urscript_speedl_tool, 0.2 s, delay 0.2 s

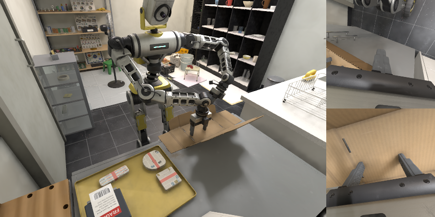R 216 636 695, 0 100 0, 87 0 50, 84. L 331 620 940, -47 86 -18, 75 50 44, 0. Base. Camera 1451, 1 57 82, 100 -2 0

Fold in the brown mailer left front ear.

speedl(in_tool([0.000, 0.000, 0.000, 0.00, 0.00, 0.00]), a=5) # right
rq_move(60) # right
speedl(in_tool([-0.295, -0.037, -0.001, 0.00, 0.06, 0.02]), a=5) # left
rq_move(255) # left
set_base([0.000, 0.000, 0.00])
